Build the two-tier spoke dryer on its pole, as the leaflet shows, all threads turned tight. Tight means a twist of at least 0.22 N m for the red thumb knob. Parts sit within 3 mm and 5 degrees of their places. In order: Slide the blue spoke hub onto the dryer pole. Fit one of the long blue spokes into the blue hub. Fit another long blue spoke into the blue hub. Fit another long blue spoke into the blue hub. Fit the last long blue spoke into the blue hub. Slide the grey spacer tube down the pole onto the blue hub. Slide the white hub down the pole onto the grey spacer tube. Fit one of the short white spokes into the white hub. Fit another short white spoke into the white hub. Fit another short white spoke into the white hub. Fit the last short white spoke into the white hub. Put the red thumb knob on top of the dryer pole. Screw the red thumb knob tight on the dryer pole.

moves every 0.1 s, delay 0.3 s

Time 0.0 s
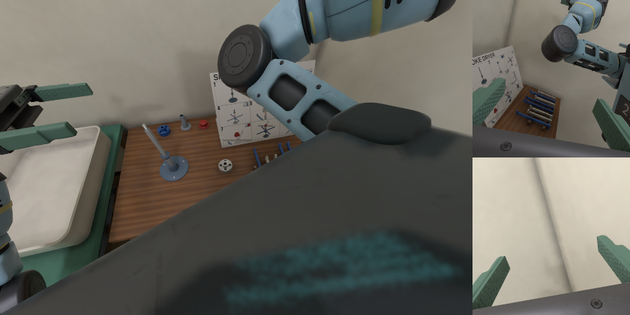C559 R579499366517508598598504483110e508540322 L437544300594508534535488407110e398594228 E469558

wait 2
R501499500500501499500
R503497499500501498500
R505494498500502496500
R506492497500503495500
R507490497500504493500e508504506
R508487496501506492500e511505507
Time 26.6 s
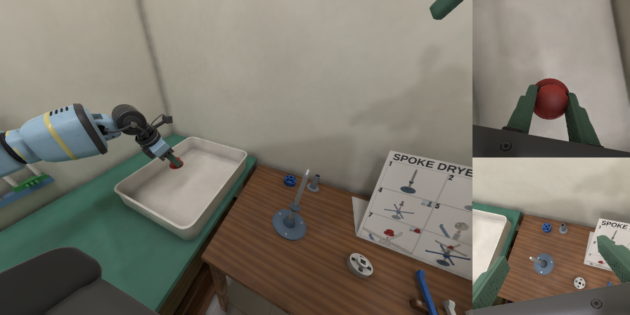C537 R577494314501577564600500497110e611507238 L443594367531591528567500426034e376546294 E522537

B499501509
hold
hold
hold
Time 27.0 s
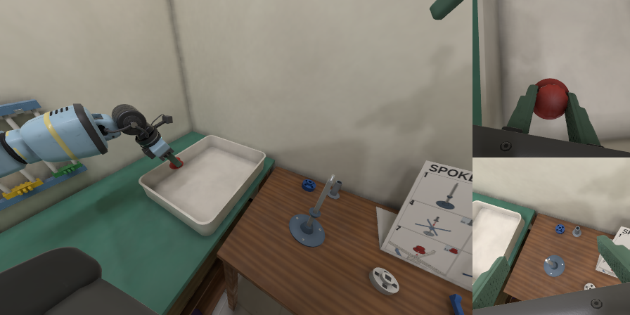C537 R577494314501577564600500497110e611507238 L443594367531591528567500426034e376546295 E522537

hold
hold
E490500
E468501
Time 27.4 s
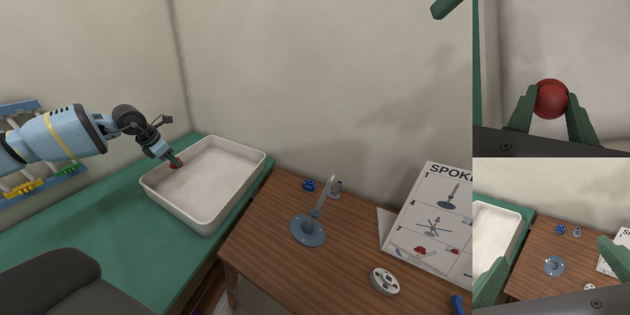C537 R577494314501577564600500497110e611507238 L443594367530591528567501426034e375546294 E522537

E436501
E404502
E376502
E358502
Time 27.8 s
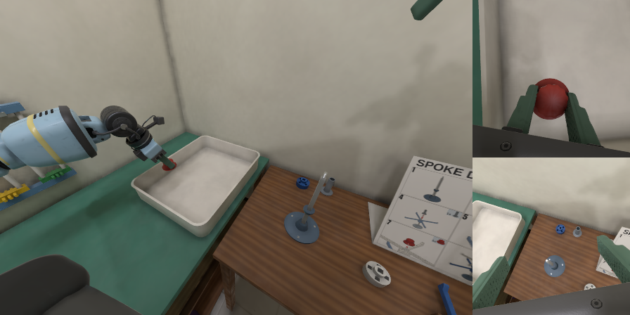C537 R566494322494577564600500509110e609507251 L427594359527591532575501434034e369546280 E515537

E350502
E354502
E369502
E394502
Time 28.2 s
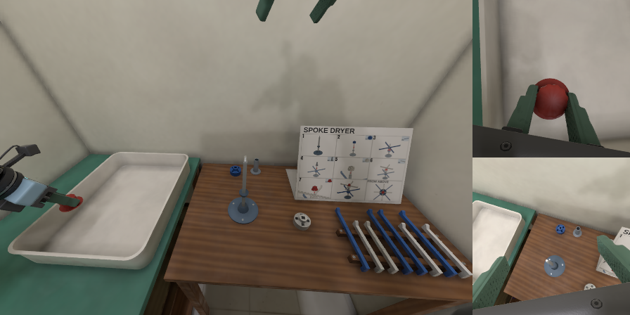C538 R505494342460577550579500562110e579507306 L368594298505591541599500486034e362545199 E482537

E428501
hold
hold
hold
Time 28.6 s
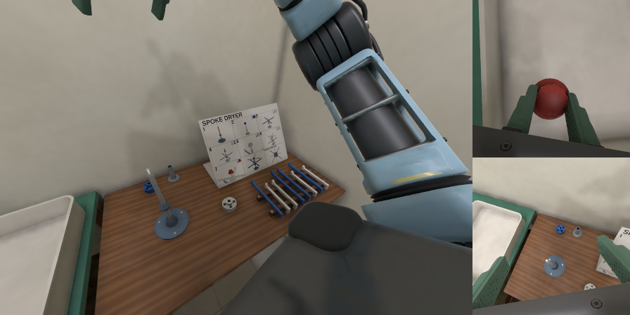C538 R453494332442577527543500590110e536506333 L350594231486591539595500532034e389545140 E455538

hold
hold
hold
hold
R494511504500500499500
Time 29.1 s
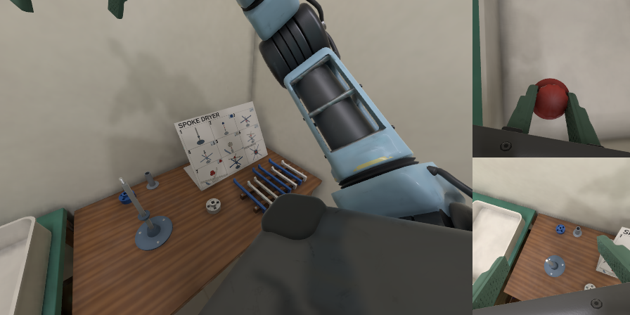C538 R443494327440577522534500594110e526506336 L351594217483591538591500540034e398545130 E450538

R488524508500500498497
R481537512500499497500
R478544514499499496500
R476549515499499496500
R474550515500499496495
R474550516500499496500
